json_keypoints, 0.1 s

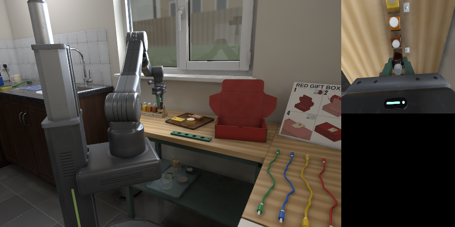R 358 599 856, 0 0 -100, 77 64 0, 28. Base. Camera -2 -811 1208, 28 92 -28, 95 -30 -3
{"arm": {"points": [358.1, 599.3, 975.9, 339.9, 583.3, 855.9, 377.1, 614.2, 855.9]}, "base": [0.0, 0.0, 0.000]}

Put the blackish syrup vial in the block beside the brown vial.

{"arm": {"points": [358.0, 599.0, 958.0, 350.7, 592.2, 838.0, 366.2, 605.1, 838.0]}}
